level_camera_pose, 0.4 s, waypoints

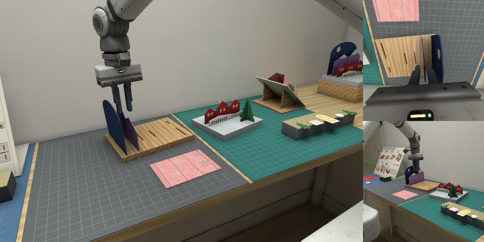R -172 236 647, 0 100 0, -85 0 -52, 18. Camera 357, -2 40 92, 100 5 0
R457559412500600500415500448018

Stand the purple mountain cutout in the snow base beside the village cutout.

R457568412500600500414500448018
